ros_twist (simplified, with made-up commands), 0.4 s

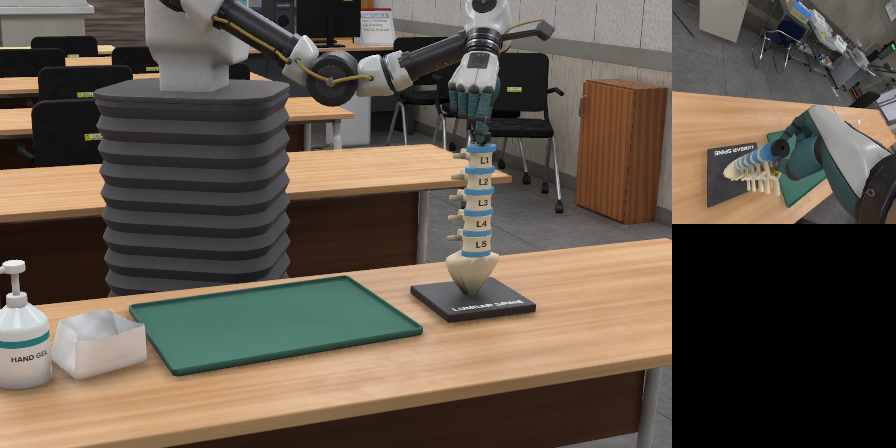R 576 -306 309, 1 -1 -100, -15 -99 1, 14, tips 14 27 124, 15 66 125, 7 45 62, -10 42 56, -22 42 51. Base. Camera 598 -1902 575, -16 95 -26, 99 17 1

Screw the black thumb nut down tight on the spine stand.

twist: {linear: {x: 0.001, y: 0.003, z: -0.002}, angular: {x: 0.01, y: 0.00, z: 1.05}}
gripper: {position: 0.018}
thumb: {thumb_x: -0.006, thumb_y: -0.037, thumb_z: 0.007}
index: {index_x: -0.004, index_y: 0.038, index_z: 0.007}
middle: {middle_x: 0.000, middle_y: 0.000, middle_z: 0.000}
ring: {ring_x: 0.000, ring_y: -0.003, ring_z: 0.000}
little: {little_x: 0.000, little_y: 0.000, little_z: 0.000}
cmd_vel: {linear: {x: 0.000, y: 0.000}, angular: {z: 0.000}}
